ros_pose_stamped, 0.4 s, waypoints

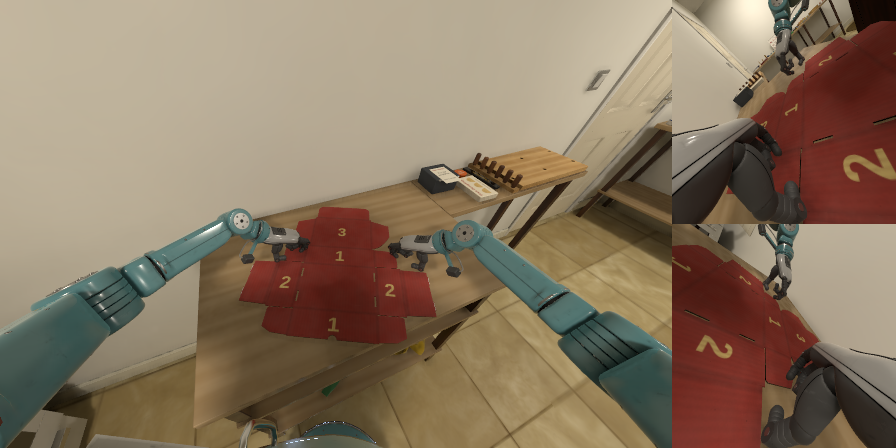R 565 -169 13, 5 9 -99, 50 86 11, 26, tips 16 18 107, 16 75 107, 6 44 75. L 564 180 12, 6 -9 -99, -50 86 -11, 26, tips 16 -18 107, 16 -75 108, 6 -44 74. Base. Camera 127 6 583, 72 6 -69, 8 -100 0
right_pose: {position: {x: 0.5652, y: -0.1695, z: 0.0134}, orientation: {x: 0.258, y: 0.965, z: 0.052, w: 0.014}}
right_gripper: {position: 0.0262}
right_thumb: {thumb_x: 0.0160, thumb_y: 0.0183, thumb_z: 0.1066}
right_index: {index_x: 0.0162, index_y: 0.0752, index_z: 0.1074}
right_middle: {middle_x: 0.0064, middle_y: 0.0437, middle_z: 0.0747}
left_pose: {position: {x: 0.5643, y: 0.1796, z: 0.0122}, orientation: {x: -0.260, y: 0.964, z: -0.052, w: 0.016}}
left_gripper: {position: 0.0261}
left_thumb: {thumb_x: 0.0162, thumb_y: -0.0183, thumb_z: 0.1067}
left_index: {index_x: 0.0163, index_y: -0.0753, index_z: 0.1076}
left_middle: {middle_x: 0.0059, middle_y: -0.0435, middle_z: 0.0744}
base: {forward: 0.0000, left: 0.0000, turn_left: 0.000}

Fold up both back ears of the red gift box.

right_pose: {position: {x: 0.5716, y: -0.1610, z: 0.0114}, orientation: {x: 0.255, y: 0.966, z: 0.049, w: 0.012}}
right_gripper: {position: 0.0268}
right_thumb: {thumb_x: 0.0161, thumb_y: 0.0183, thumb_z: 0.1066}
right_index: {index_x: 0.0166, index_y: 0.0756, index_z: 0.1070}
right_middle: {middle_x: 0.0065, middle_y: 0.0438, middle_z: 0.0748}
left_pose: {position: {x: 0.5713, y: 0.1866, z: 0.0106}, orientation: {x: -0.260, y: 0.964, z: -0.052, w: 0.016}}
left_thumb: {thumb_x: 0.0167, thumb_y: -0.0181, thumb_z: 0.1070}
left_index: {index_x: 0.0160, index_y: -0.0753, index_z: 0.1074}
left_middle: {middle_x: 0.0064, middle_y: -0.0435, middle_z: 0.0741}
